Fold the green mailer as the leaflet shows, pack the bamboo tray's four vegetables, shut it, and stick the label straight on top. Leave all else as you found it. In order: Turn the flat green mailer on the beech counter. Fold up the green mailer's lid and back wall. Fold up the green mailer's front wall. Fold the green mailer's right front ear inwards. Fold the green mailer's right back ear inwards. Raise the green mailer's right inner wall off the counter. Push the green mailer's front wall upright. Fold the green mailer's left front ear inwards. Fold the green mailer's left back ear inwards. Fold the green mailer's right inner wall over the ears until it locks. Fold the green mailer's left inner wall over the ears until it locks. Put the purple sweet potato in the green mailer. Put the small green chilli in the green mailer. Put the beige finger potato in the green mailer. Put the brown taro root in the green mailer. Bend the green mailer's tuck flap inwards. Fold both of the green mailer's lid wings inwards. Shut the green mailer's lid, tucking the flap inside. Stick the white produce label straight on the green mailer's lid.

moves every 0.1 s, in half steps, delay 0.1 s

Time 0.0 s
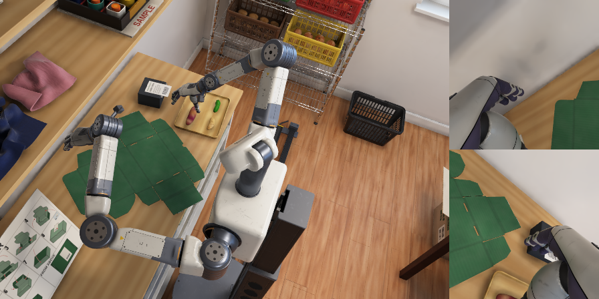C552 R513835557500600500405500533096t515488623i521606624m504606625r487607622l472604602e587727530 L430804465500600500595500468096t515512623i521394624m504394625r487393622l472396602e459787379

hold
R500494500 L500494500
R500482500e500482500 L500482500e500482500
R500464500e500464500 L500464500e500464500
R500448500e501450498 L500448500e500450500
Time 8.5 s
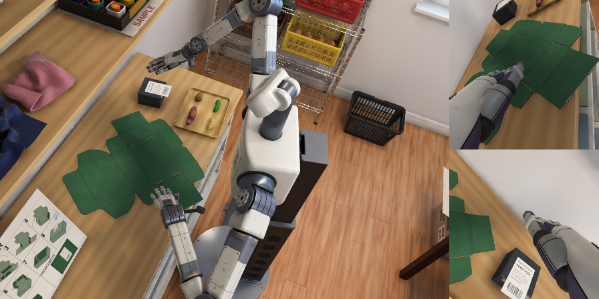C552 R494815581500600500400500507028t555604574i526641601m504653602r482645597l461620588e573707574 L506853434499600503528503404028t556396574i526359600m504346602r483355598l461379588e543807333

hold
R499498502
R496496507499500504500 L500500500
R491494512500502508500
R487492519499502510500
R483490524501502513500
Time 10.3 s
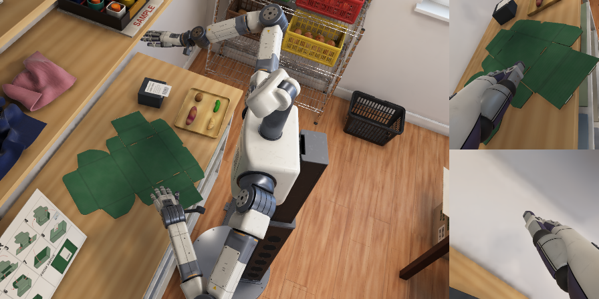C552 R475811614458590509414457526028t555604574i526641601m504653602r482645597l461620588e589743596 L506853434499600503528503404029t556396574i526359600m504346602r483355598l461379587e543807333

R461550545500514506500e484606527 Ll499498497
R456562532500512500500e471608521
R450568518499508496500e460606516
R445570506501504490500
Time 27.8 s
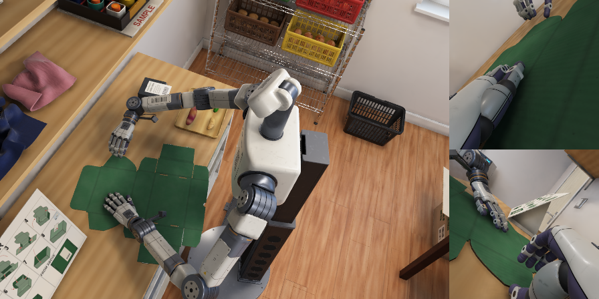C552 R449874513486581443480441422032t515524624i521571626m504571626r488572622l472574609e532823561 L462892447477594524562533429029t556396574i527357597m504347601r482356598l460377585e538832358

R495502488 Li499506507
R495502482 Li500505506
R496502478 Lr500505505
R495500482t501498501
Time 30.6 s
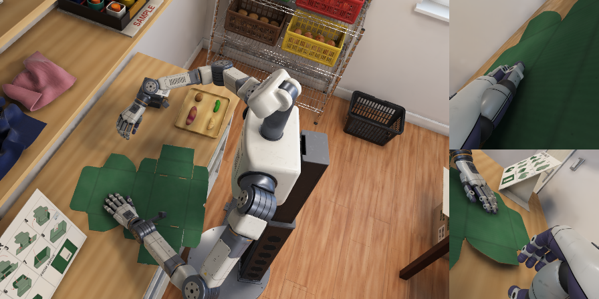C552 R456856527485595473453469417034t515522624i521571626m504571626r488572622l472574609e548806586 L462892447477594525563534430029t556396574i527357597m504347602r483356598l460377585e538833357

R496504501500502500500t536522495i501527499m500516504r499509501l499502500 Lr501503504
Rt551542480i503551488m500550498r498530500l496513499
Rt542558463i505557476m500567485r496557487l491531491 Lr501503504
Rt508562455i504544473m500560475r496558478l490537484 Lr501503503
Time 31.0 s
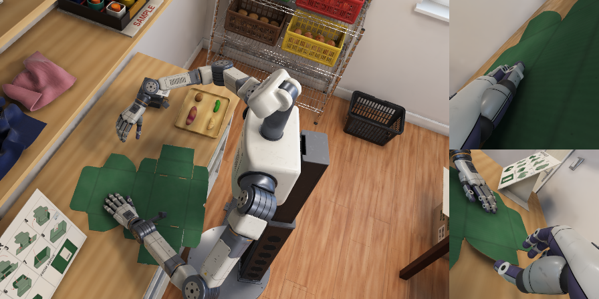C552 R456856527484595473452469418044t567560608i524620616m504618626r485603622l468588608e548806586 L462892447477594525563534430029t556396574i527357597m504346602r483355598l460377585e538833357

Rt489544467i503522483m500529482r497540477l492533479
Rt490521483i501509491m500511491
Rt492508495m501506493r500507493l498510490 Lr501502502
R496504501r500503497 L507530496r501503503
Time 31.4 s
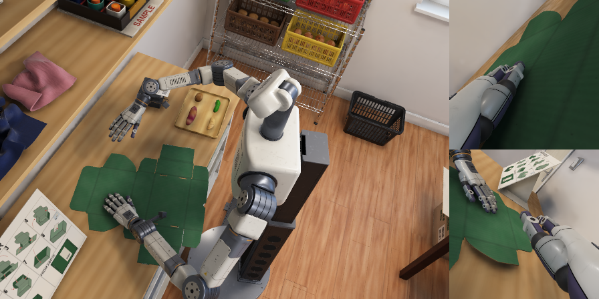C552 R456856527484595473452469418030t560602575i527643597m504650606r482643599l460621587e548806586 L462892447477594525563534430030t556396574i527357597m504346602r483355598l460377585e538833357

R499524510502502501500t496502500l500502498 L505510495
R504550524504504501500t500500501 L507484496
R510574538508506502500t501500500 L512462493489504487500
R514580541507506504500 L521450491491508487500i500500501m501515512r500500499
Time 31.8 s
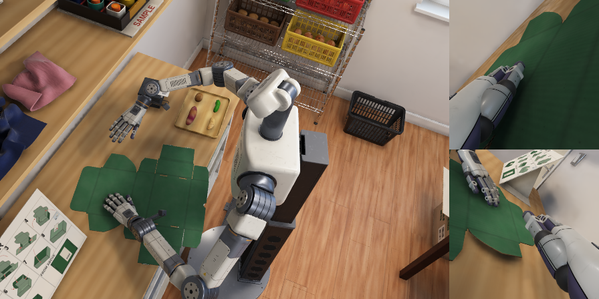C552 R457864531483596476451470418030t557603575i527643597m505653602r482645597l460623585e551808586 L463888446481596522564530429024t556396574i527361601m504354610r483358600l460377585e538831356

R516584542509506506500t499501500 L548458482495516486500i500497497r499498497
R515582537507506506500t499500500 L579474476498528485500i500497496m500499499r499497497
R509576527507506506500e511524489 L600488467501534482500i500498497m500486489
R503568511506502508500t499500500 L604490466503538482500m499487490
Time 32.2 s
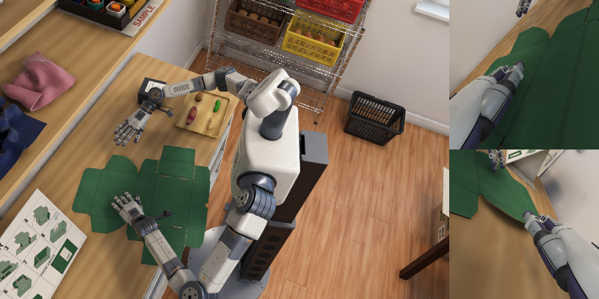C552 R459880539478596481449472419030t556604574i527643597m505653602r482645597l460623585e554813584 L476882442493597522554523419023t556396574i527358597m505358613r482355597l460377585e536820345

R497556497504500507500 L604492468503538480500m500489490
R494552490504498507500 L604492468503538480500m500495494
R494534490502498507500 L606492468503536482500
L606492468503536482500
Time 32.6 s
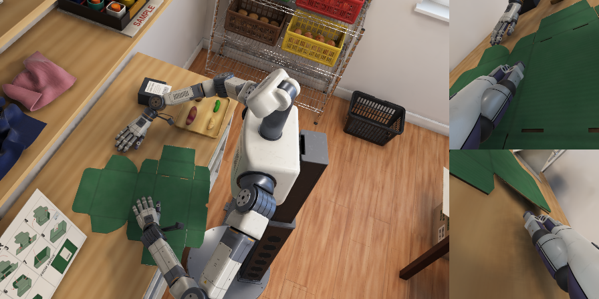C552 R458890538474595483451472418030t555604574i527643597m505653602r482645597l460623585e554819580 L497880436510597524535519408029t556396574i527357597m505348603r482355597l460377585e538810336

R500502500 L605494470503536482500m500499499
R500500500 L601496471503536482500
L579514478502528486500
L547536488503518490500
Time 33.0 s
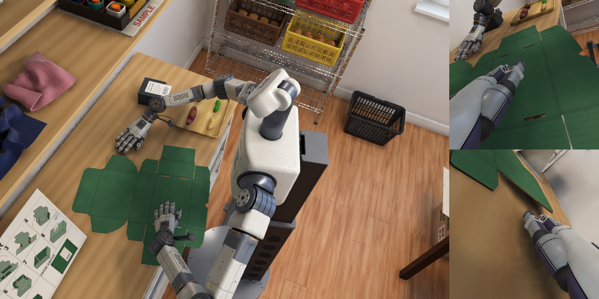C552 R458890538473595483451471418030t555604574i527643597m505653602r482645597l460623585e554819579 L517880431525594522515518403029t556396574i527357597m505347602r482355597l460377585e543806332

L519552493
L505552497
L499550496
L502554494
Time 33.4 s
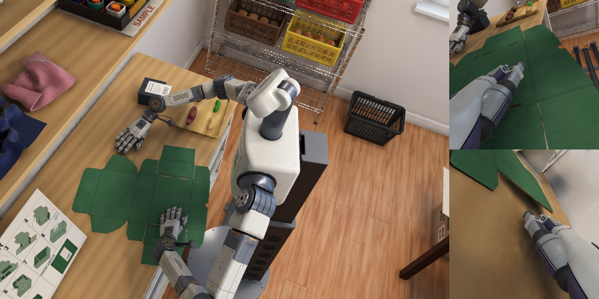C552 R458890538473595483451471418030t555604574i527643597m505653602r482645597l460623585e554819579 L519888430526594524512521403030t556396574i527357597m506345600r485351593l462374581e545811334

L501550496r497504505l498503504
Lm497504505r496504506l498506508
Li499501501m496506508
Li499501502m496508510r495507510l497508511
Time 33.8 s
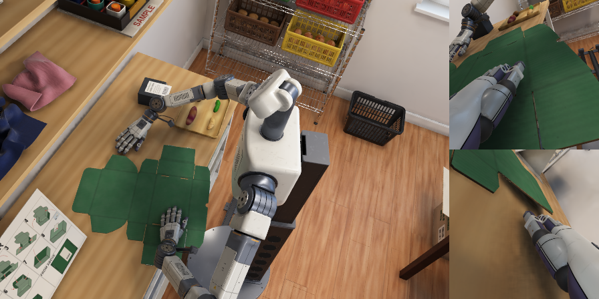C552 R458890537473595483451471418030t555604574i527643597m505653602r482645597l460623585e554820579 L519891430523593529512527404033t556396574i528356595m507341595r486348588l463371576e547813335

Lm495508510r495510512l497509511
Lr494511513l496509511
L503526497m495508509r494512514
R495502503 Li499500500m494508510r493513515l495511513
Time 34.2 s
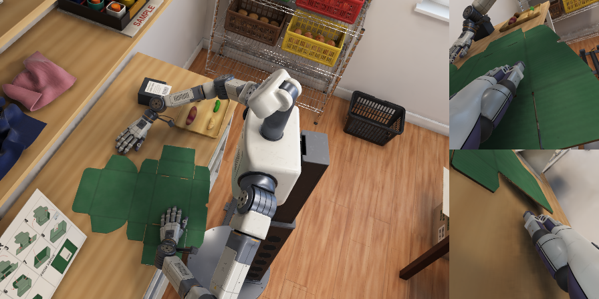C552 R459890538473595483451471418030t555604574i527643597m505653602r482645597l460623585e554820579 L519891430522593529512527405032t556396574i527356597m506343597r485350590l462372578e547813335

Li499501501m494509510r493515516l495512514
Lm494510511r493516516l495513514
Li500501500m495511512r493516516l495514514
Li501499499r493516516l495514514
Lm495510510r493516516l495514513
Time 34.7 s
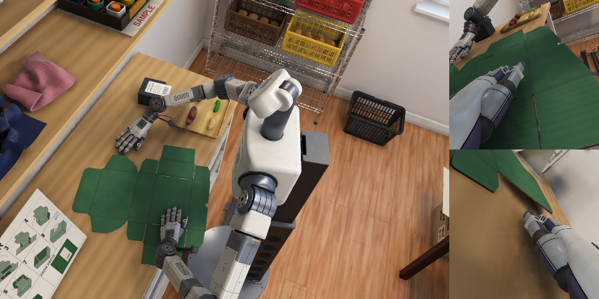C552 R459890538473595483451471418030t555604574i527643597m505653602r482645597l460623585e554819579 L519890431522593530512528405030t556396574i526358598m505345600r484352593l461374582e547813335

R492504492500496500500 Lm495510510r493517516l495514513
R486504469499484502500 Lm495510510r492515514l495515513
R478504444499474504500 Lr493515515l495515513
R473504431501470504500
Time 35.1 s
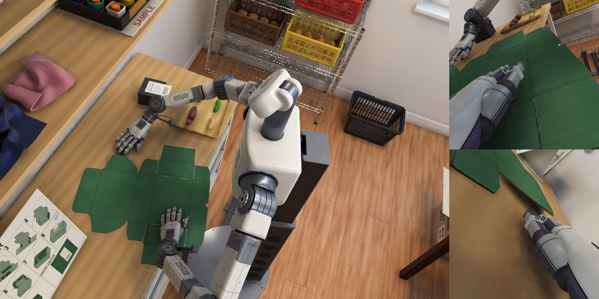C552 R458890534473594481457470415030t555604574i527643597m505653602r482645597l460623585e550821576 L519889431521593530512528405030t556396574i527356597m504347602r482354595l460376583e547813335

R472502428501472504500 Lr493516515
R474496427501476504500m500500501e456504470 Lr493517515l496515513
R478488428501482504500m500500501
R484482427501486502500m500501499 Lr493517516l496515513
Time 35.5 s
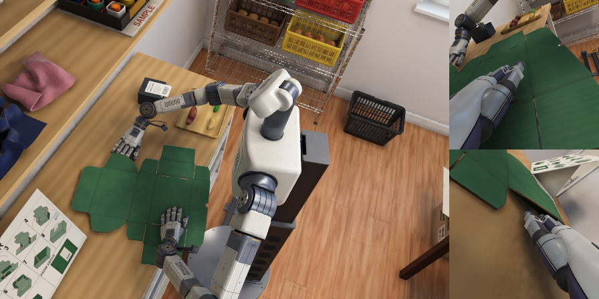C552 R453889520473594477474470408029t555604574i527643597m505652603r482645597l460623585e542823570 L519889431521593531512529405030t556396574i527356597m504347602r482354596l459376584e547813335

R494476428499488496500 Lm497509508r493517516l496515513
R508464432495490486500 Lm497508508r493518516
R526454443494490476500i501502498 Lr493517515l496516514
R541440457492490467500 Lm497508508
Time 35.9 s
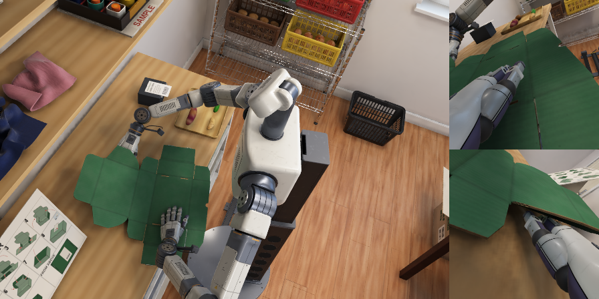C552 R454883507479594474479470407029t555604575i526642598m505653602r482645597l460623585e538821569 L519889431522593531512529405029t556396574i527356597m504348603r483354596l460377584e548813335

R551428472494488461500t502500499e488458528 Lr493518515
R556414486498486462500t502501498 Lm497507507
R563408496502486461500
R577416500506488462500 Lr493518515
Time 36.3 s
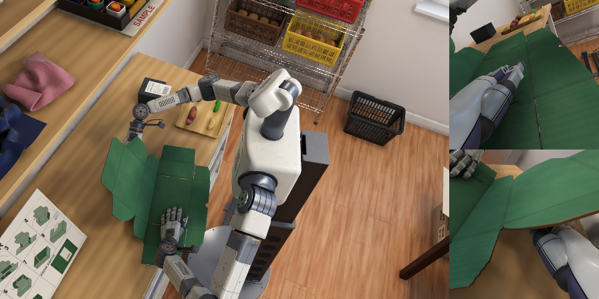C552 R466868502504596471480473406029t553604575i527644596m505653602r482645597l460623585e536813574 L519889431521593531512529405029t556396574i527356597m504348603r483355597l460377585e548813335

R589432499508490463500t503500498 Lm497506506r493518516
R600452496507492465500e525464538
R607476496506496469500e534472536
R611504495507496475500t505498500e544482535 Lm498505506r493519516l496516513
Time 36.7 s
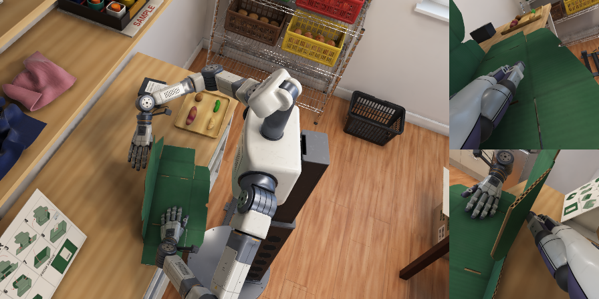C552 R486856502528593477480483403028t553605573i527644596m505653602r482645597l460623585e541806582 L519889431521593531512529405029t556396574i527356597m504348603r482355597l460377585e547813335

R605532495509496484500
R586558496516492496500t505498501
R558570499521492508500 Lm498505505
R531570500520492512500 Lm498503503
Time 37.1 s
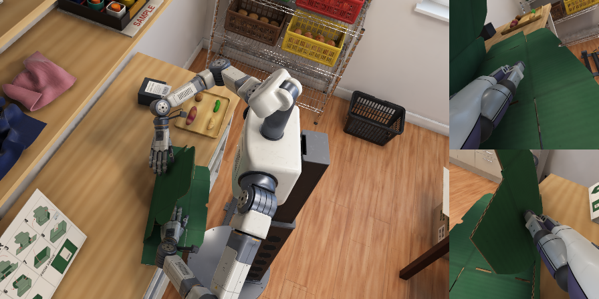C552 R506862502536592486483492402030t558604573i527644596m505653602r482645597l460623585e548805586 L519889431521593531512529405029t556396574i527356597m504348604r482355597l459377585e547813335

R513556499516494509500t502498501 Lm498505505
R500532500t500500501 Lm498505504
R496516499504498501500t498501500 Lm498504504
Rt497502500i499497504m500498502
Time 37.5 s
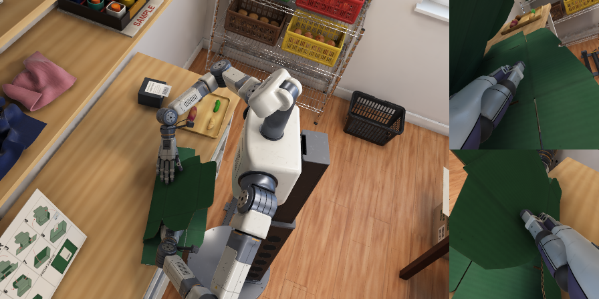C552 R509870502531595494486499401034t560602574i528647593m505655600r482645597l460623585e549807586 L519889431521593531512529405029t556396574i527356597m504348603r482355597l459377585e547813335

Rt498501500i499496505m500498503
Ri498495506 Lm498504504r493519516
Rm500497503e502512494 Lm499503503
Ri498494507m500497503e513530489
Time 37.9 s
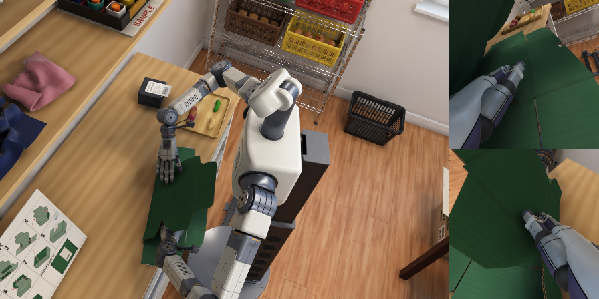C552 R509870502530595494486498401032t557604574i528646593m504655601r482645597l460623585e549807585 L519889431521593531512529405029t556396574i527356597m504348603r482355597l459377585e547813335

Ri498493508e522546481
Ri498493508e527552478
Rt498500500i498493508e526554474 Lm499503503r494520517
Ri498492508m500498503e527556470
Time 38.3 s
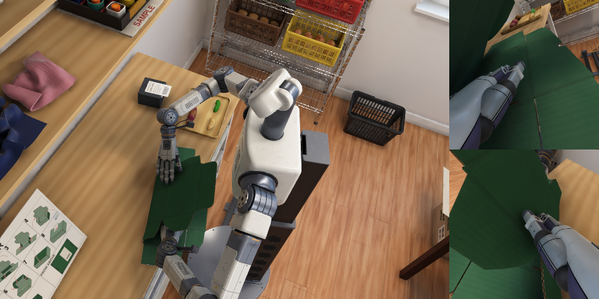C552 R509870501531595493486498401031t557604574i527645594m504654601r482645597l460623585e555816582 L519889431521593531512529405029t556396574i527356597m504348603r482355597l459377585e547813335

Rt499500500i498492509e526556466 Lm499502502
Re525556459
Rm501499501e527558455
Ri498492509e526560449
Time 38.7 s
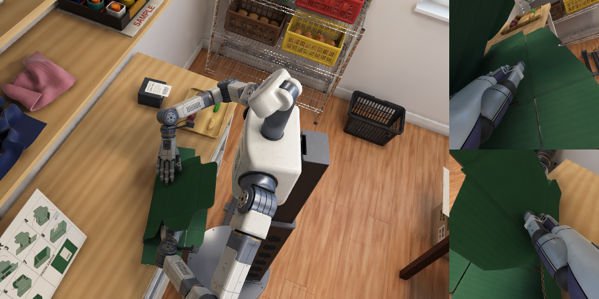C552 R509870501531595493486497401030t555604574i527645596m504653602r482645597l460623585e560827575 L519889431521593530511529405029t556396574i527356597m504347602r482355597l459377585e547813335

Re523558444
Rm501498501e522554440 Lm499502502
R488488507502500499500i498492508e508536455 Ll496516513
R476460512498502499500m501498502e489512480 Lr494521517
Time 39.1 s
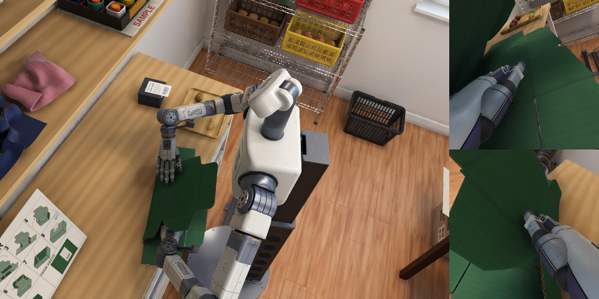C552 R509870501531595493485497401030t556604574i527644596m504653602r482645597l460623585e565837565 L519889431520593530511529405030t556396574i527356597m504347602r482355597l459377585e547813335

R446438523492504500500i499493507m500500501e461494498
R415434533486506498500i500496504m500501499e436486497
R393454552484508500500i501499500m499501499 Lm500502503
R388482569488510507500t501500500i501505495 Ll497516513
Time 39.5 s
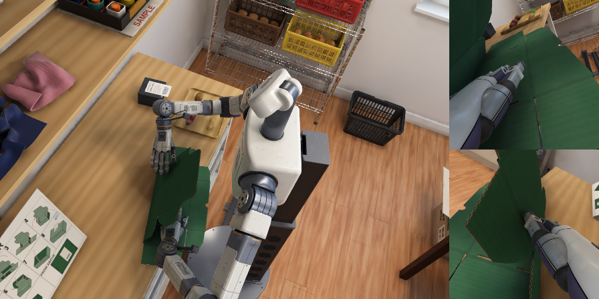C552 R498859506530594485482490402025t555604574i525636605m505652603r482645597l460623585e556835564 L519889431520593530511529405029t556396574i527356597m504347602r482355597l459377585e547813335

R411502592493512512500t499500500i502507493 Lm500501502r494521518
R444506609498516516500t500500501
R486500622502520517500i501503497 Lm499501501
R520490626504520518500t501500500 Lm499503503l497516513
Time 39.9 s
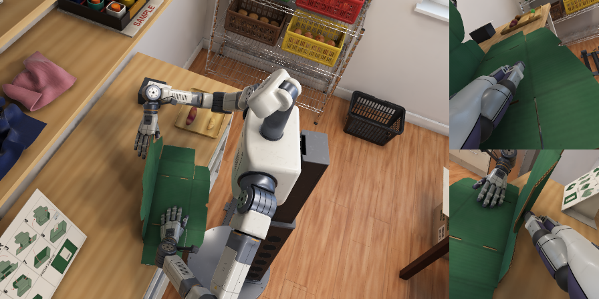C552 R483857524521595478474484405029t555604575i527642598m504653602r482645597l460623585e556831569 L519889431521593530511529405030t556396574i527356597m504347603r482355597l460377585e547813334

R548484623506520516500
R563484612505520514500t501500499 Lm499501501r493522518
R583496583505518514500t501500500e629480530
R607510549503516513500e647490507 Ll498516513
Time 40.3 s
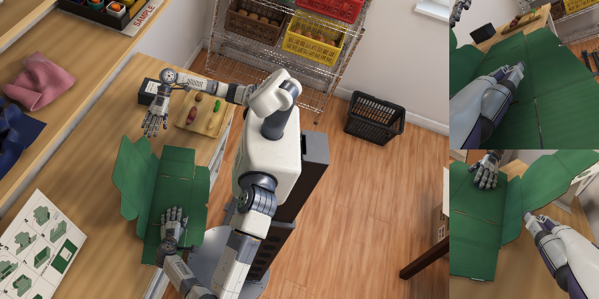C552 R493854547507597478463482409029t556604574i527644597m504653602r482645597l460623585e577825580 L519889431521593531512529405030t556396574i527356597m504347603r482355597l460377585e547813335

R624520523505512512500t499500500e662496482
R631524513503512511500t498501500e664498459
R631528506503512511500t496501500e658500435 Lm499501500
R631532500502512509500t495502500e651500416
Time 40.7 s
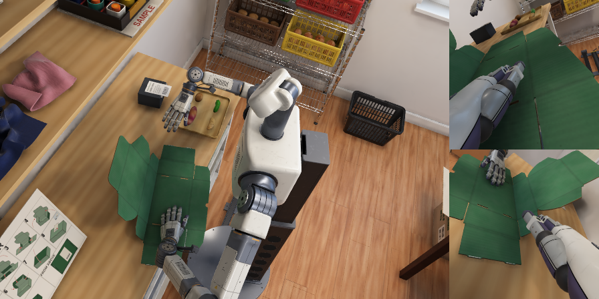C552 R517857552495598480457480412029t556604574i527644597m504653602r482645597l460623585e609825573 L519889431521593530512529405030t556396574i527356597m504347602r482355597l460377585e547813335

R624536484500510506500t499500500e632506393 L503522488l498515513
R617544465499510502500t502499500e618500385 L501498488
R611550451498508501500e606488384 L501474488m500499500r494522517
R613550443498508499500 L500456485m501499500l500513510
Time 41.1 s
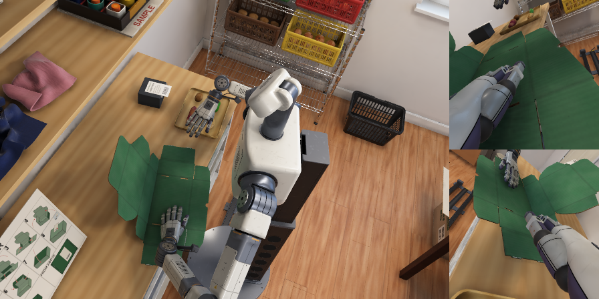C552 R541864549489598481451478415029t554604574i527644597m504653602r482645597l460623585e633825552 L519886431522594528510526404029t556396574i527356597m503348602r480360602l458383591e546810333

R610550438498508499500 L489462470488500499500r497518512l500509506
R607550432498506499500 L473478455493504517500r499512507l503499500
R592554419496504501500e562448401 L460494442499508529500r499504502l503490492
R575556406 L456504441504508532500r505486491l502488490
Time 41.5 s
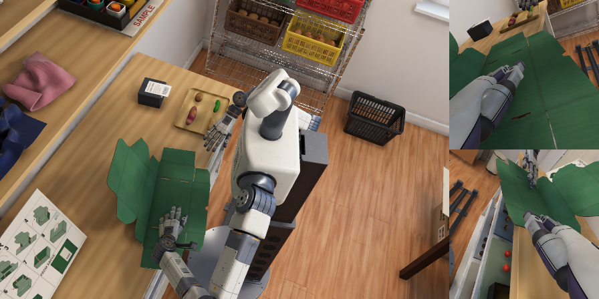C552 R562874537487597480448477418029t555604574i527644597m504653602r482645597l460623585e649816530 L516880424518596523508522403030t556396574i527356597m504347602r476379616l459391598e547803329

R563558397 L462520448504508530500r505482488l501490492
R556556393498500501500 L474540464503506521500r506485489l500494494
R539560393e513478427 L487550478r503490491l500496496
R517570391e504492455 L494552490499500504500r501492492l500499499
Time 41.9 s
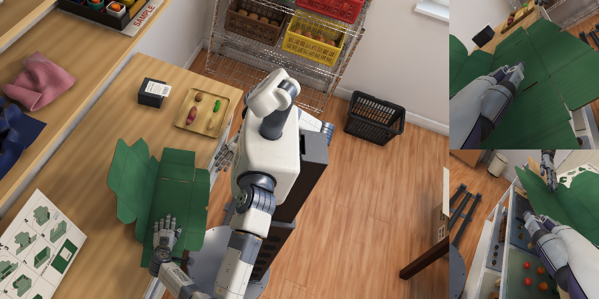C552 R575885517487597479447475419029t555604574i527644597m504653602r482645597l460623585e655809513 L509885416502597525499525403030t556396574i527356597m504347602r482362604l461379588e551804329

R492568405e495508488 L499550498l500501500
R483560419e493514512 L500550500r500498498l500501500
R485540448e494514521 L503544497498500499500m499502502r500501501l499499498
R492518477e498508514 L503534497i499504504m499505506r499502503l499498498
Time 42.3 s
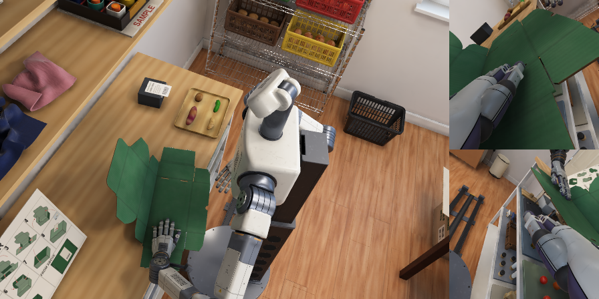C552 R574897499487597479447475419029t555604574i527644597m504653602r482645597l460623585e654811513 L508892415500596528498528404034t555396574i527352592m505341595r483352593l461378586e552808331

Li499506507
Lt499500501m499506507r500506508
Li500505507m499507509l499500500
Li500506508m499508510r500508509
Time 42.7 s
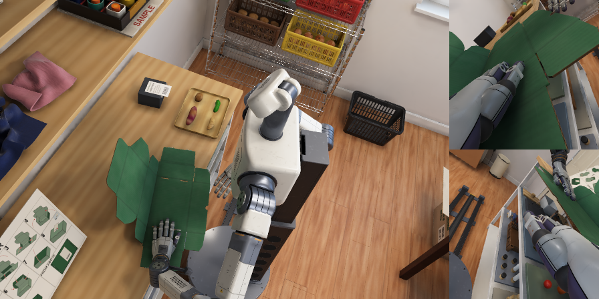C552 R574898497486597478447475419029t555604574i527644597m504653602r482645597l460623585e654812513 L508893415499595531498530405035t555396574i527352590m505341594r482350591l460375583e552809331

Lt500500501i500507508m499509511r500509510
Li500509510m499509512l500501501
R500500500 Li499510512m499510512r499507509
Lt501501501i499511512m499511513r499507509
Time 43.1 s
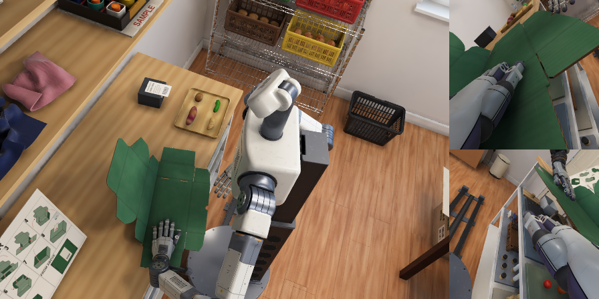C552 R574898497486597478447474419029t555604574i527644597m504653602r482645597l460623585e654811513 L508893415499595531498531405034t556396574i527353591m505342595r482352593l459376584e552809331

Li499511513m499512514r499508510l501501501
Lt500500501i499511513m499512514r500510511
Li499511513m499513514r500511512
R491500495e498502506 Lt501500499i499511512m499514515r500511512
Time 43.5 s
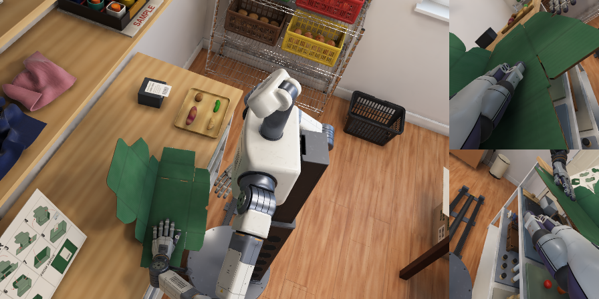C552 R574898497486597478447474419029t555604574i527644597m504653602r482645597l460623585e654811513 L508892416499595532498532405033t556397575i527354594m505343598r482353595l460377585e552809331

R473502478e494510523 Lt501500499i499510511m499515515r500510511
R455504461e487522540 Lt500500499m499516516
R443504450e481530547 Li499510511
R444498448e477532546 Lm499516516r500509509
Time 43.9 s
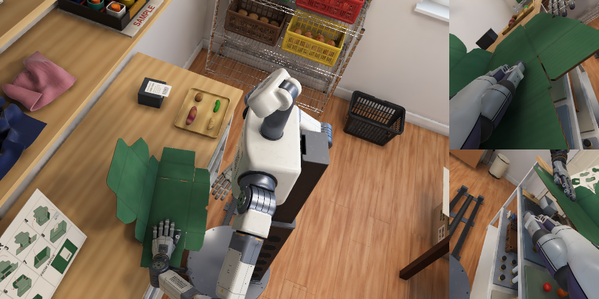C552 R569899492487597478447475419029t555604574i527644597m504653602r482645597l460623585e651815519 L508892416499595532498532405032t556396574i527355595m504345599r482354596l460377585e553809331

R451484452e480524542
R460466458e487514542 Li500510510m499517516
R469446469499500502500e494500544 Lm499517516r500510510
R476430475e502492538 Lm499517517
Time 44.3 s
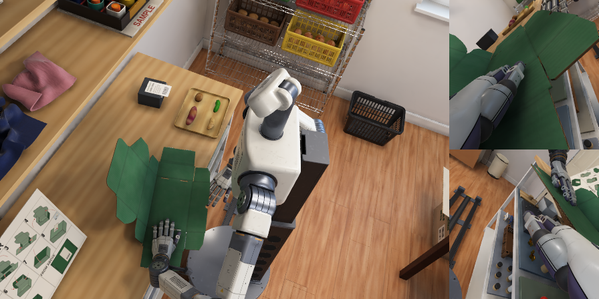C552 R561895483487597479447475419029t555604574i527644597m504653602r482645597l461622586e648818527 L508892416499595533498533405031t556396574i527356596m504345600r482355597l460377585e553809331

R479426478e505490512 Li499511510m499517516r500510509
R472428482e502500492 Li499512510m499518517
R458436489504500499500l499502498e486520498 Li499512510m499517516
R441444495507500498500e465544505 L503532488i499512511m499518516r500510509
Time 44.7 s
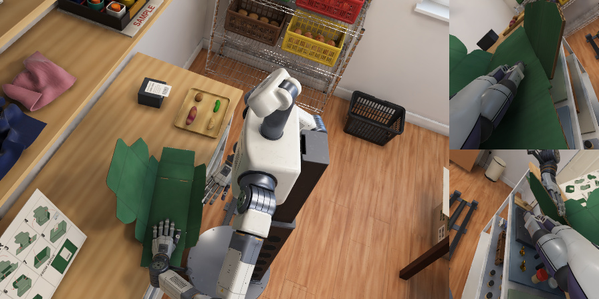C552 R557882480486597478447475419029t555604574i527644597m504653602r482645597l462620589e648819529 L508892416499594533498533406030t556396574i527357597m504346601r482356598l460377585e553809331

R428458497507500496500e444566514 Lr501511510
R421474500508500494500l497503496e429578502
R417494500510500492500e422582473 Li500512511
R419510501510500492500l496503496e420576458
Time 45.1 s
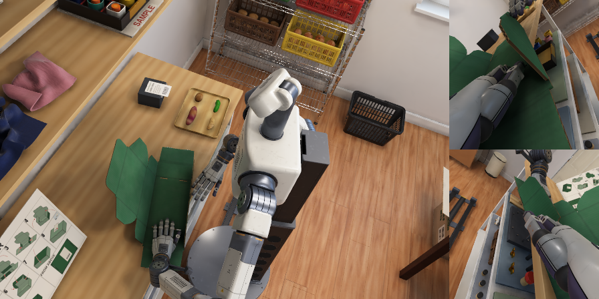C552 R545875479489598484447480418029t555604574i527644597m504653602r482645597l463621588e636832528 L508892416499594533498533406029t556396574i526358597m504347602r482357598l460377585e553809331

R425528501508502494500l495504494e426562468 Li500512511
R439534502e442544486 Lr501510510
R462526502e465524493 Lm500517516
R489514503501500498500r496499501l500500501e494504498 Li500512512
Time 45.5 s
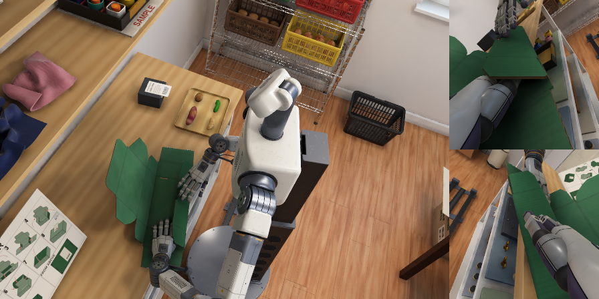C552 R533878479491599487446484417030t555604574i527644597m504653602r489646596l458625582e625841525 L508892416498594533498533406029t556396574i526358597m504347602r482357599l460377585e553809331

R525500507496500499500r492498502l502498503e533476509 Lr502508508
R556494515493502502500r491498502l502499502
R584500527488500505500r494497503l502499502 Li500510510m500517515r501507508
R595512540488498505500r496498502l501498502 Lr501507508
